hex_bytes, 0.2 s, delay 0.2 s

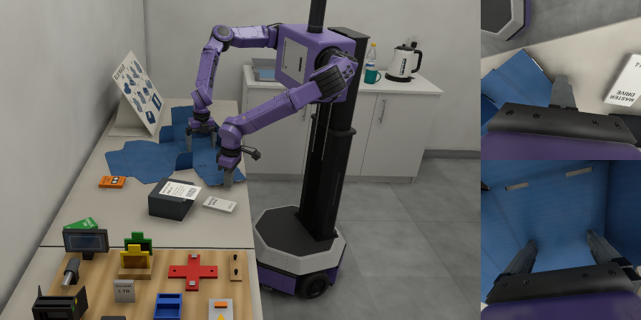R -119 778 1550, 0 100 0, 92 0 40, 94. L 0 774 1263, -3 100 6, -36 5 -93, 0. Base. Camera 793, 3 47 88, 100 -6 0

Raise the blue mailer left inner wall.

8008008008008008000007AD7B87979076EA830FFF800800800
